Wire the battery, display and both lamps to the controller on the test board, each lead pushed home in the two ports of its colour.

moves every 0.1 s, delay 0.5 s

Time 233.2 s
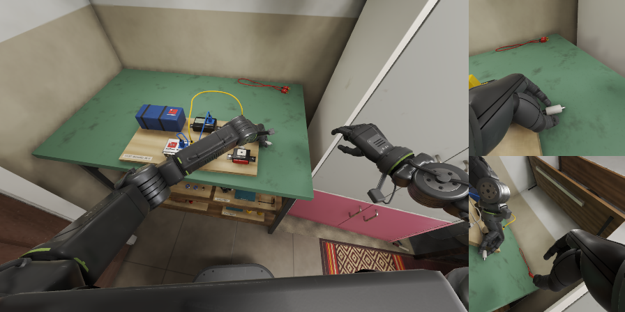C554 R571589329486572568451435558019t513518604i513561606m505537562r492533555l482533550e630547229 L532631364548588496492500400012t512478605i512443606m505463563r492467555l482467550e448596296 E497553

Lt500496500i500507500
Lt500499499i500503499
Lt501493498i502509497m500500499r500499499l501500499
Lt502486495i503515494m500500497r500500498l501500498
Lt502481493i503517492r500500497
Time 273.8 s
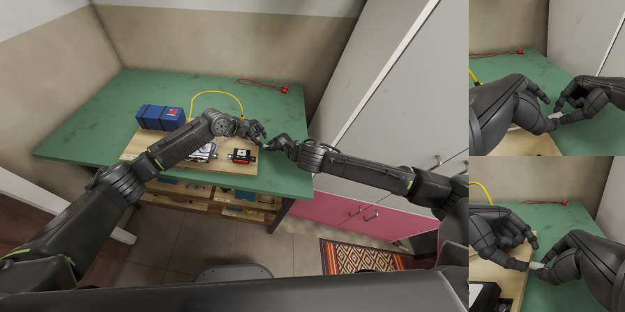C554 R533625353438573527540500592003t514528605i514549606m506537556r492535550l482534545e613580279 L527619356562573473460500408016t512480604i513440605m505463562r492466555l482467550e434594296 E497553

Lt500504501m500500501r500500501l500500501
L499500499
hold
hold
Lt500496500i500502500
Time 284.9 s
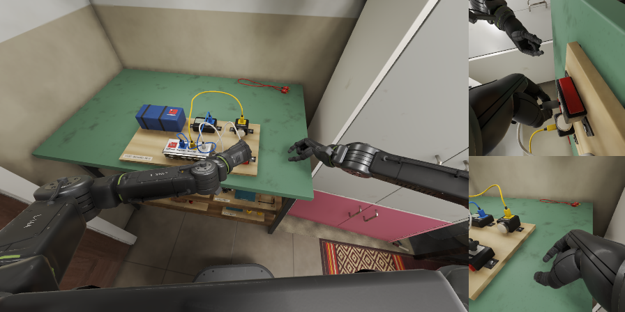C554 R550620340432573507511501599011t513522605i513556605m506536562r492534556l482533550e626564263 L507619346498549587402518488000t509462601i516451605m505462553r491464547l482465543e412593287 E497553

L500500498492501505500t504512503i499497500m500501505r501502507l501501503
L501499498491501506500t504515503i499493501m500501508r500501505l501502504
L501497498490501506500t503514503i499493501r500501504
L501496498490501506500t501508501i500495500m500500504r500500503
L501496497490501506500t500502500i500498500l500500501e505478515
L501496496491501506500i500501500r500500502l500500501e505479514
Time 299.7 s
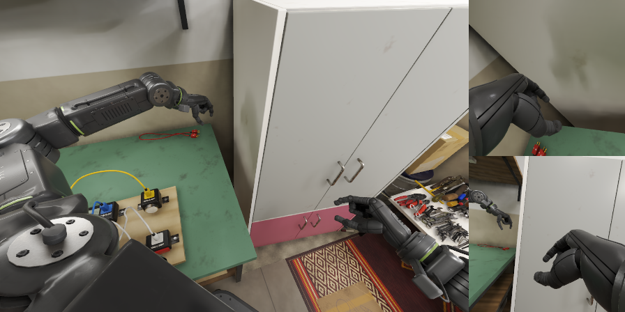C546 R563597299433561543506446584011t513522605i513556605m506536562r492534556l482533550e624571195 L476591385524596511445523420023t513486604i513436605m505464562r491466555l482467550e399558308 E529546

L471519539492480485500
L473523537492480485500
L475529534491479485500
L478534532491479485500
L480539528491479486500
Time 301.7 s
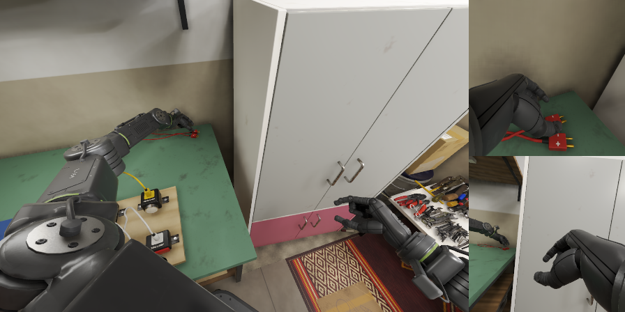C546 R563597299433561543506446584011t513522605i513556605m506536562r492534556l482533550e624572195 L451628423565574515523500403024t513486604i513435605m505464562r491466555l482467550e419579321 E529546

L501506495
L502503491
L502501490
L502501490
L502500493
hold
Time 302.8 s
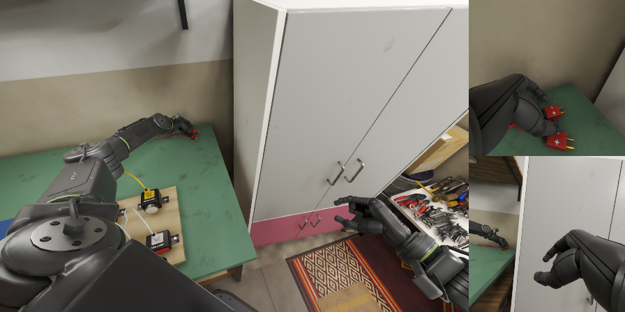C546 R563597299433561543506446584011t513522605i513556605m506536562r492534556l482533550e624572195 L451632421565575515523500403023t514485604i513435605m505464562r491466555l482467550e418580319 E529546

L499501500t498497500i500503500
L499504502500499500500t499494500i500505500
L499506502i500505500
L499506502501498500500t500494499i500505500
L499504500t500494500i500505500
Lt500495500i500505500
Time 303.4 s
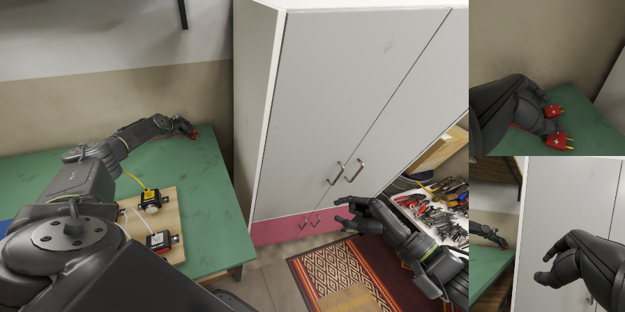C546 R563597299433561543506446584011t513522605i513556605m506536562r492534556l482533550e624572195 L451632420565574515523500403023t514485605i513435605m505464562r491466555l482467550e418580319 E529546

L500500499500499500500t500496500i500505500
Lt500495500i500505500
Lt500498499i500502499
Lt500491497i501508497m500500499r500500499l500500499
Lt501484494i502515495m500500497r500500497l501500498
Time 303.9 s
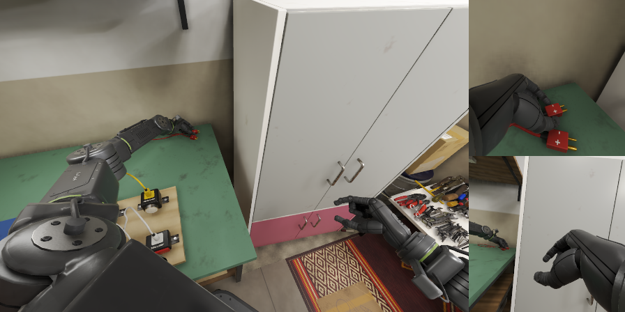C546 R563597299433561543506446584011t513522605i513556605m506536562r492534556l482533550e624572195 L451634421565574516525500403012t513477605i513442605m505464562r491466555l482467550e419581320 E529546

Lt502479492i503519493
Lt501481493m500500497l501500498
Lt501484495i503516495m500500497r500500498l501500498
Lt501490497i502510497r500500498
Lt500492498i501508498m500500497r500500498l500500498
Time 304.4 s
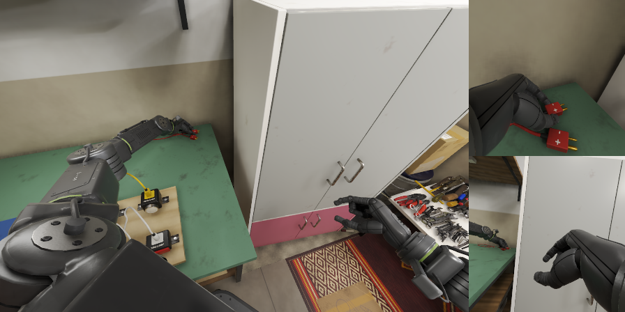C546 R563597299433561543506446584011t513522605i513556605m506536562r492534556l482533550e624572195 L451634421565574517525500403007t513475605i513445605m505464562r491466555l482467550e420582320 E529546

Lr500500498l500500498
Lm500500497r500500498
L500497499r500499498l500499498
L501484497
L502469494500501501500m500499499
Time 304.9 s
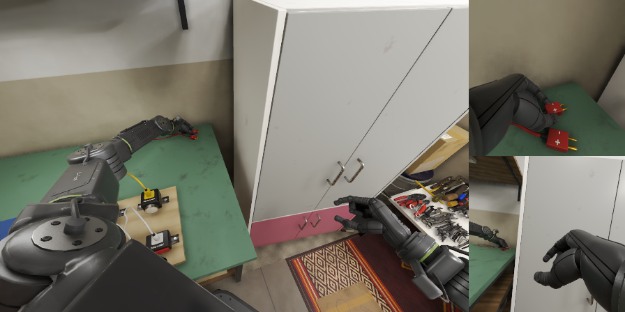C546 R563597299433561543506446584011t513522605i513556605m506536562r492534556l482533550e624572195 L451634421565574517525500403006t513473604i513446605m505464557r492467552l483467547e420582320 E529546

L507460488500505505500
L510459482500510511500t502489497i502511497r500499499l500499499
L514465478500514515500t502487496i502513496
L515469476501516518500t502486495i502514495
L515471477501517519500t502484494i503516494r500499499
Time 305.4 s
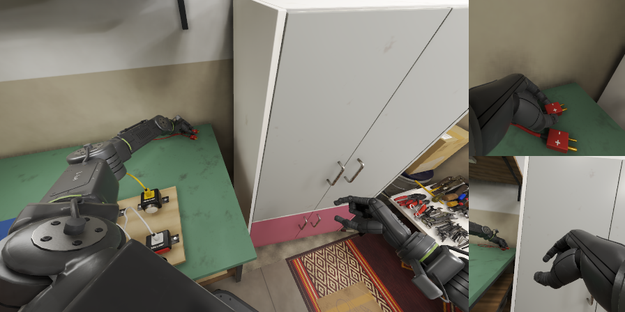C546 R563597299433561543506446584011t513522605i513556605m506536562r492534556l482533550e624572195 L451634421565574517525500403006t512474604i513446605m505464554r492466549l482466544e419581320 E529546

L515470479501518520500t502482494i503518494
L513468482500518520500t502481493i503518493
L511465485500518520500
L509464487500518520500m500499499
L509463489500517519500e506484508
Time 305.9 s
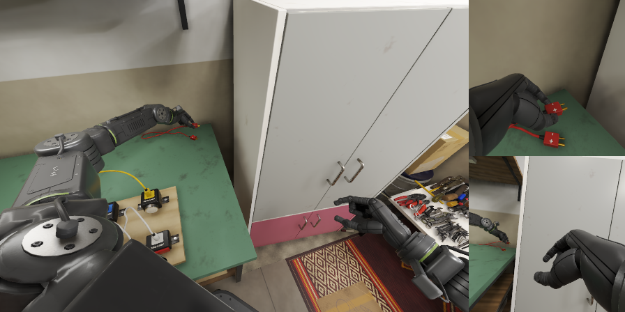C546 R563597299433561543506446584011t513522605i513556605m506536562r492534556l482533550e624572195 L454620415556582510514503401006t513473604i513446605m505463553r492465548l482465543e411571317 E529546

L508465490500517518500e508486509
L507469492500515517500
L505478494500511512500t501484495i502515495
L502487496t501490497i501510497
Lt501492498i501508498
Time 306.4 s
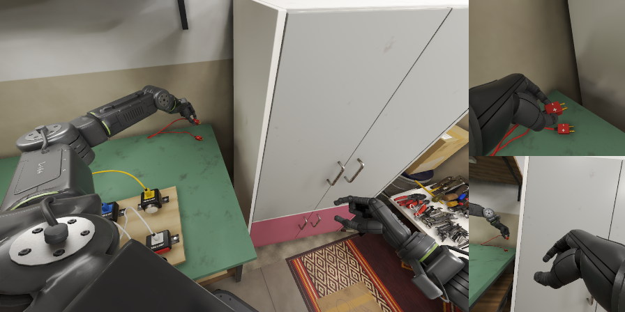C546 R563597299433561543506446584011t513522605i513556605m506536562r492534556l482533550e624572195 L458609409533594500489504401006t513473604i513446605m505462553r492464547l482465543e409565317 E529546

hold
hold
hold
hold
hold
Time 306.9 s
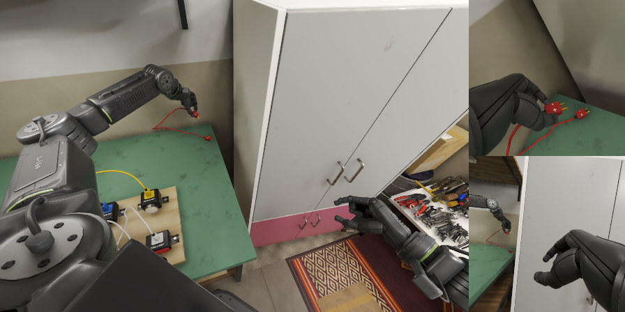C546 R563597299433561543506446584011t513522605i513556605m506536562r492534556l482533550e624572195 L460598406513599496471500404007t513474604i513446605m505462552r492464547l482465543e411561320 E529546

hold
hold
hold
hold
hold
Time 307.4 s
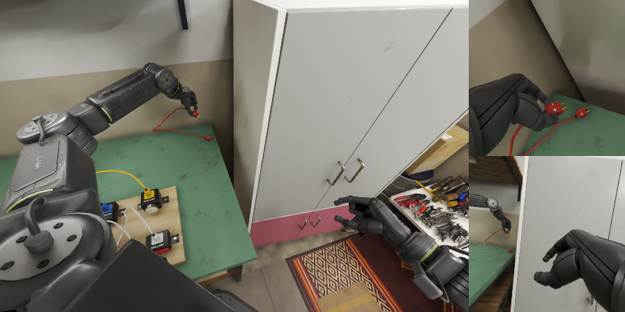C546 R563597299433561543506446584011t513522605i513556605m506536562r492534556l482533550e624572195 L460598406513599496471500404007t513474605i513446605m505462552r492464547l482465543e411561320 E529546

hold
hold
hold
hold
hold
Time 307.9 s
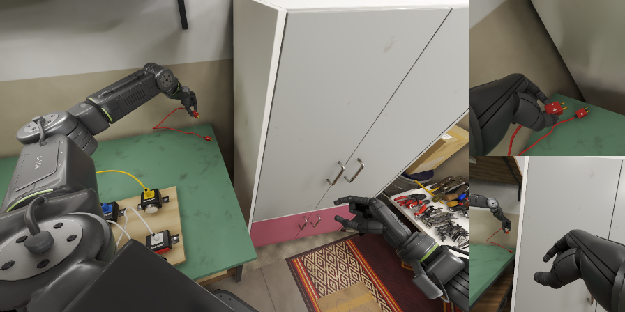C546 R563597299433561543506446584011t513522605i513556605m506536562r492534556l482533550e624572195 L460598406513599496471500404007t513474605i513446605m505462552r492464547l482465543e411561320 E529546

hold
B499501505
B496503515
B491505530
B487507544
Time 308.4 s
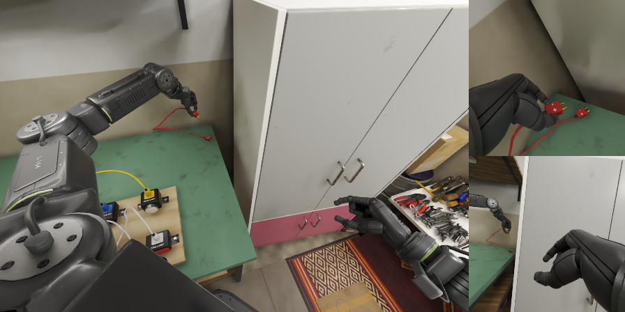C546 R563597299433561543506446584011t513522605i513556605m506536562r492534556l482533550e624572195 L460598406513599496471500404007t513474605i513446605m505462552r492464547l482465543e411561320 E529546

B483508556
B481510566
L500499499 B478511573
B477511577
B477511578
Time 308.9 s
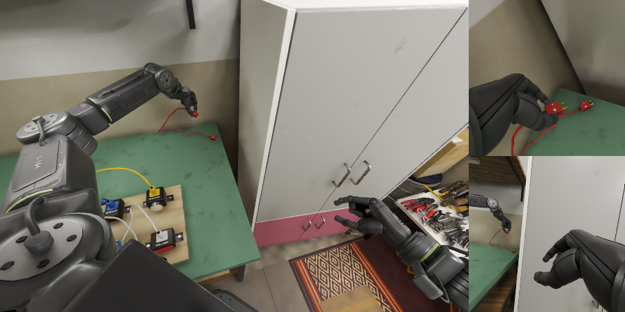C546 R563597299433561543506446584011t513522605i513556605m506536562r492534556l482533550e623571195 L460598405512599496471500404007t513474605i513446605m505462552r492464547l482465543e410561319 E529546

B478511576
B479511571
B481510564
B484508554
B488506541
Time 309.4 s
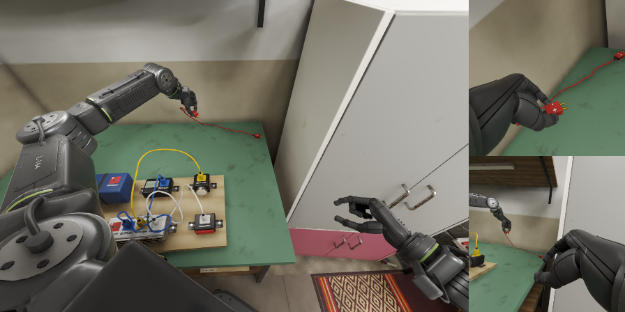C546 R563597299433561543506446584011t513522605i513556605m506536562r492534556l482533550e624571195 L460598405513599496471500404007t513474605i513446605m505462552r492464547l482465543e411561319 E529546

B492504527
B497502513
hold
Lt500491498
hold
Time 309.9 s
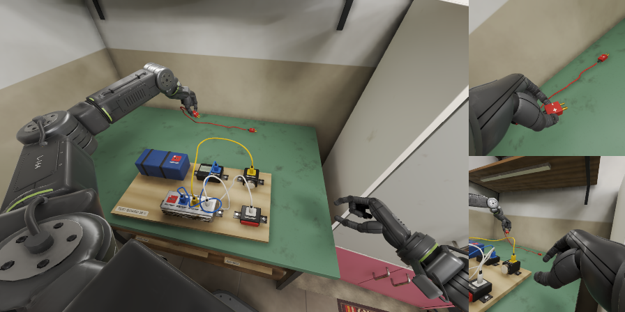C546 R563597299434561543505446584011t513522605i513556605m506536562r492534556l482533550e625572195 L460598406513599496471500404007t513474605i513446605m505462552r492464547l482465543e412561320 E529546

hold
hold
hold
hold
hold
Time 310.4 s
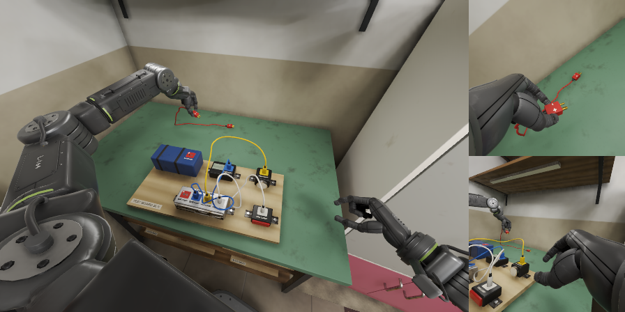C546 R563597299433561543506446584011t513522605i513556605m506536562r492534556l482533550e624571195 L460598406513599496471500404007t513474605i513446605m505462552r492464547l482465543e411561320 E529546

hold
hold
hold
L500498491505506503500
L501497483509512505500
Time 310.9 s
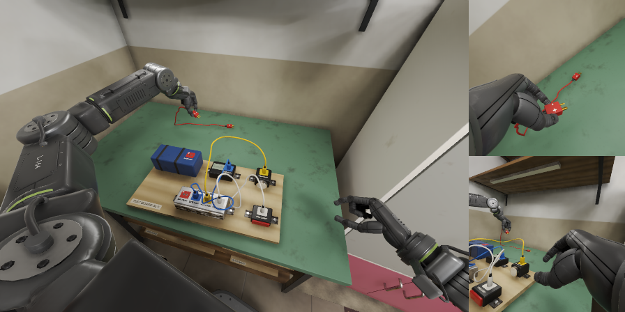C546 R563597299433561543506446584011t513522605i513556605m506536562r492534556l482533550e624572195 L460598406513599496471500404007t513474605i513446605m505462552r492464547l482465543e411561320 E529546

L501496476512516507500
L501495472514518508500
L502495471514519508500t501489496i502511497
L502496471514520508500t501487496i502512496
L502496472514520508500t501485495i502514495
L501497472514520508500t501484494i502516494
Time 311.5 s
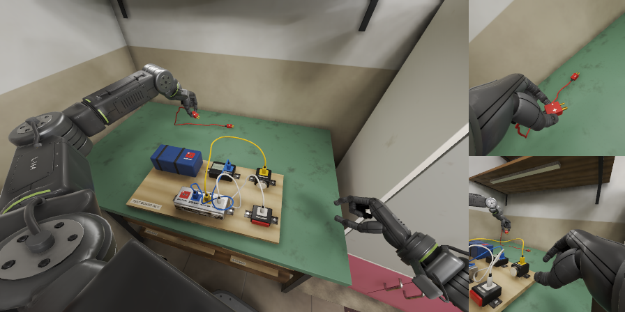C546 R563597299433561543506446584011t513522605i513556605m506536562r492534556l482533550e624571195 L460598404511599499466503406007t513474605i513446605m505462552r492464547l482465543e409561318 E529546

L501497472514520508500t501482494i503518494
L501497472514520508500t502481493i503518493
L501497472514520508500
L501496472514519508500
L500497472514519508500
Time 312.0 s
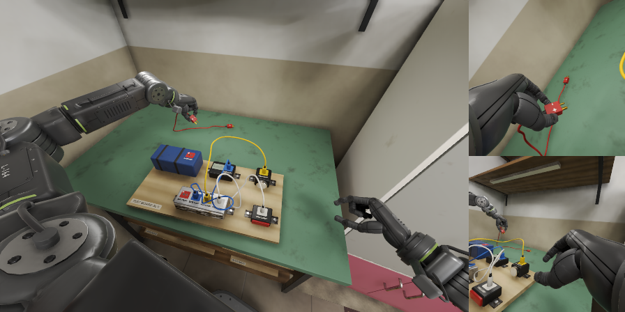C546 R563597299433561543506446584011t513522605i513556605m506536562r492534556l482533550e624571195 L460596395501599517443514419007t513473604i513446605m505462552r492464547l482465543e400558310 E529546

L500497472514519508500
L500497472514520508500
L500498472514520509500
L500499472514520509500
L500501472514520508500
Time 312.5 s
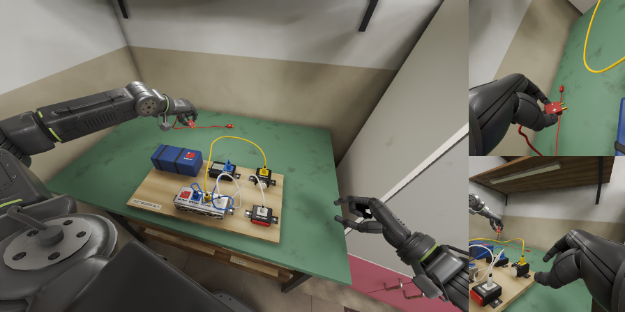C546 R563597299433561543506446584011t513522605i513556605m506536562r492534556l482533550e624572195 L461595384497593537421521442006t512473604i513446605m505462552r492464547l482465543e394554301 E529546

L500504473514519508500
L499507474514519508500
L499512476514519508500
L499515478514520508500e496497488
L499519481514520508500
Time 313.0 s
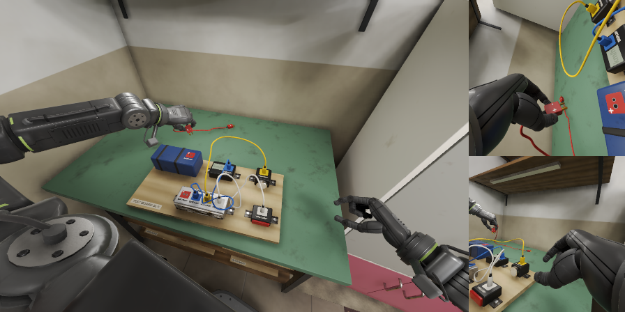C546 R563597299433561543506446584011t513522605i513556605m506536562r492534556l482533550e624572195 L461594374499583555407519469006t512473604i513446605m505462552r492464547l482465543e389549292 E529546

L498520484515520509500t501487496i502512497
L498522486515519509500t501492498i501508498
L498521488514518508500
L499515491510513506500
L499508494506508503500
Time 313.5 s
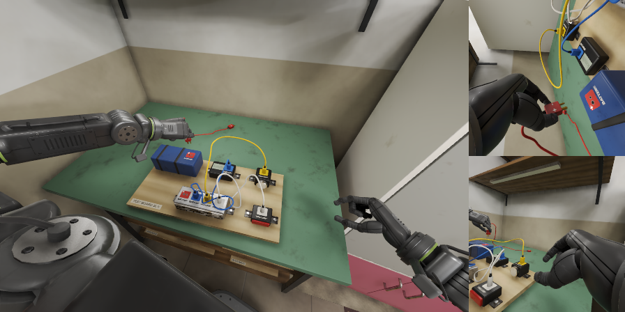C546 R563597299433561543506446584011t513522605i513556605m506536562r492534556l482533550e624572196 L461598366507572569401512498006t512473604i513446605m505462552r492464547l482465543e386545285 E529546

hold
L500501498
hold
hold
hold
